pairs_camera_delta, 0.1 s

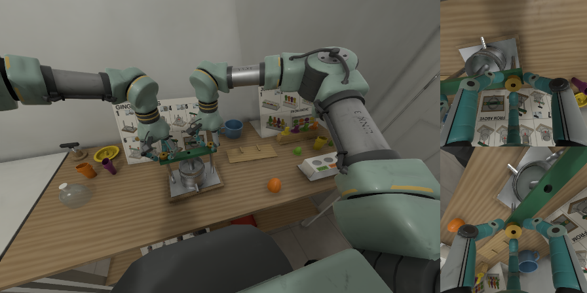R -37 -11 566, 0 73 69, -45 -61 65, 38, tips 0 -27 147, 24 13 147, -23 13 146. L -204 27 526, -1 72 69, -78 43 -45, 39, tips 0 27 147, 24 -14 147, -23 -14 147. Base. Head -16 43. Camera 594, 0 -73 -69

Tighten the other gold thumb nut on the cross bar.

R: position x=+0 y=+0 z=+1 rotation rx=+0.0 ry=+0.1 rz=+0.1 grip=-4 thumb thumb_x=+0 thumb_y=+5 thumb_z=+0 index index_x=-4 index_y=-2 index_z=+0 middle middle_x=+3 middle_y=-2 middle_z=+0 | L: position x=+0 y=+0 z=+0 rotation rx=+0.0 ry=+0.1 rz=+0.1 grip=-4 thumb thumb_x=+0 thumb_y=-4 thumb_z=+0 index index_x=-4 index_y=+2 index_z=+0 middle middle_x=+3 middle_y=+2 middle_z=+0 | base forward=+0 left=+0 turn_left=+0.0 | head pan=-0.1 tilt=+0.0
